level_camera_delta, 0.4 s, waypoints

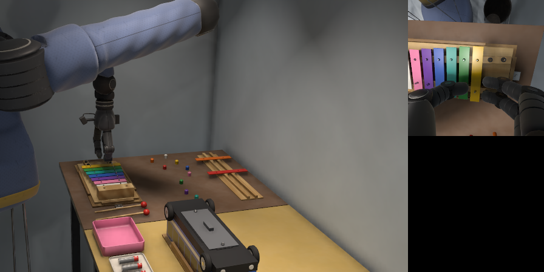R -305 663 1745, 2 100 -6, -37 7 93, 25, tips 0 -26 159, 15 22 161, -15 22 160. Base. Camera 719, 2 31 95, 100 -6 0

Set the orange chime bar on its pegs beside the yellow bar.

R634489560502501501501t500501500i500501500m500501500 B500500500
